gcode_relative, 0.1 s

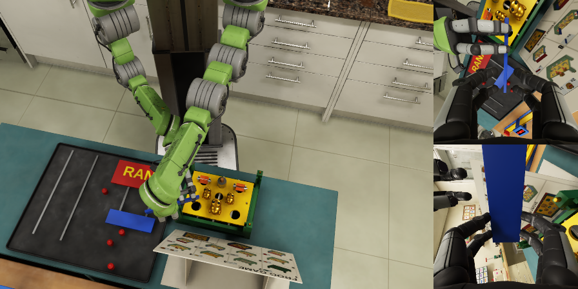R 559 -1 212, 93 24 -28, -27 -7 -96, 47, tips 18 -31 146, 18 32 146, -18 32 146, -18 -31 146. L 603 -61 284, -27 -7 -96, 93 25 -28, 26, tips 18 21 146, 18 -21 146, -18 -21 146, -18 21 147. Base. Camera 1045 76 1363, -51 2 -86, 4 100 0

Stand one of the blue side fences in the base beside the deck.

T1 G91 G1 X0.1 Y0.4 Z0.0 A0.0 B0.0 C0.0 S32.2
T2 G91 G1 X0.1 Y0.3 Z-1.1 A0.1 B-0.2 C0.0 S25.7
